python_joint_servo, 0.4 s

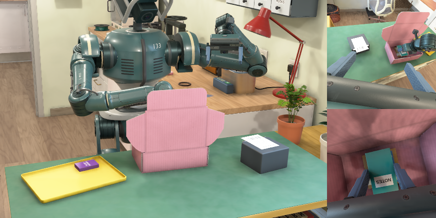R joints 69 11 -72 89 -135 94 69, 536 3 44, 43 0 -90, 0 -100 1, 55. L joints 33 73 20 144 -89 89 33, 353 264 308, 77 -30 -56, -38 -92 -4, 110. Torso joints 362. Base. Camera 1960 -426 697, -91 26 -32, 27 96 2
right.servo_j([1.211, 0.199, -1.260, 1.558, -2.356, 1.644, 1.196])
right.gripper.move(0.055)
left.servo_j([0.570, 1.282, 0.353, 2.511, -1.550, 1.545, 0.578])
left.gripper.move(0.110)
torso.move(0.362)
base.move(0.000, 0.000, 0.000)

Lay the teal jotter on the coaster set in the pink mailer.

right.servo_j([1.197, 0.201, -1.271, 1.553, -2.367, 1.623, 1.193])
right.gripper.move(0.065)
